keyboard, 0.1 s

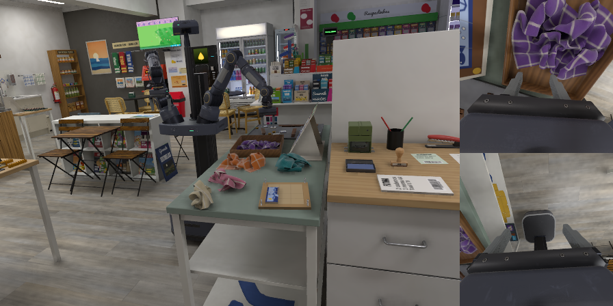R -449 270 1983, 0 100 0, -95 0 32, 110. L 216 443 2046, 0 100 0, -100 0 2, 57. Base. Camera 576, -2 28 96, 100 8 0

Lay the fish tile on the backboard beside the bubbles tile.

L> a4 f1 w11
